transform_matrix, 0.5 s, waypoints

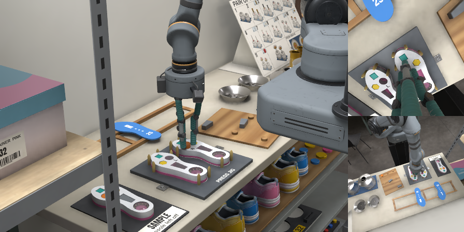R 425 40 51, -1 -1 -100, 17 -99 0, 21. Camera -386 1154 740, 55 -73 -41, -80 -60 -2
matrix: 0.985 0.172 -0.009 0.425 0.172 -0.985 -0.005 0.040 -0.010 0.003 -1.000 0.051; gripper: 0.021

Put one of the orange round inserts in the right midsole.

matrix: 0.985 0.172 -0.008 0.425 0.172 -0.985 -0.004 0.040 -0.009 0.003 -1.000 0.043; gripper: 0.016
